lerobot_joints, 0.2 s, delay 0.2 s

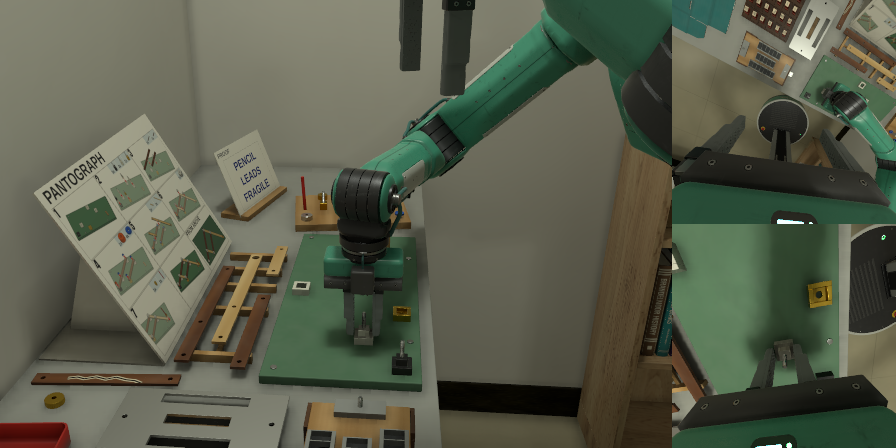R joints 36 30 -58 104 -134 98 -16, 500 -137 820, 0 -1 -100, -95 30 0, 27. L joints 91 26 -65 108 100 -114 85, 493 74 1237, 0 0 -100, 0 -100 0, 110. Torso joints 718. Base. Camera 723 698 1361, -20 -90 -40, -98 21 0
{"right_j1.pos": 35.6, "right_j2.pos": 30.3, "right_j3.pos": -58.0, "right_j4.pos": 103.9, "right_j5.pos": -134.3, "right_j6.pos": 97.8, "right_j7.pos": -15.5, "right_grip.pos": 24, "left_j1.pos": 91.3, "left_j2.pos": 25.8, "left_j3.pos": -65.0, "left_j4.pos": 108.2, "left_j5.pos": 99.6, "left_j6.pos": -113.9, "left_j7.pos": 84.7, "left_grip.pos": 100, "t1.pos": 717.7, "forward.pos": 0.0, "left.pos": 0.0, "turn_left.pos": 0.0}

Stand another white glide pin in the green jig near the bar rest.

{"right_j1.pos": 36.5, "right_j2.pos": 31.6, "right_j3.pos": -57.0, "right_j4.pos": 106.8, "right_j5.pos": -132.5, "right_j6.pos": 100.0, "right_j7.pos": -14.7, "right_grip.pos": 24, "left_j1.pos": 91.3, "left_j2.pos": 25.8, "left_j3.pos": -65.0, "left_j4.pos": 108.3, "left_j5.pos": 99.7, "left_j6.pos": -113.9, "left_j7.pos": 84.7, "left_grip.pos": 100, "t1.pos": 717.8, "forward.pos": 0.1, "left.pos": 0.0, "turn_left.pos": 0.0}
